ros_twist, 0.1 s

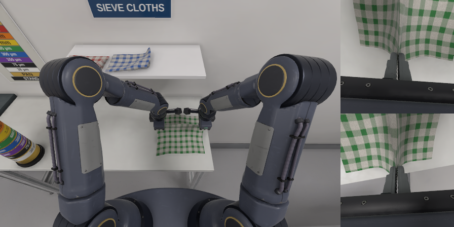R 485 -158 89, 21 0 -98, 98 0 21, 2. L 484 50 89, 20 0 -98, -98 0 -20, 2. Base. Head 0 52. Camera 48 -1 748, 61 0 -79, 0 -100 0

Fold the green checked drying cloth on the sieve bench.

right_twist: {linear: {x: 0.005, y: 0.048, z: 0.129}, angular: {x: 0.01, y: -0.26, z: 0.00}}
right_gripper: {position: 0.000}
left_twist: {linear: {x: 0.002, y: 0.055, z: 0.132}, angular: {x: -0.03, y: -0.25, z: -0.01}}
left_gripper: {position: 0.000}
cmd_vel: {linear: {x: 0.000, y: 0.000}, angular: {z: 0.00}}
head: {pan: 0.00, tilt: 0.00}
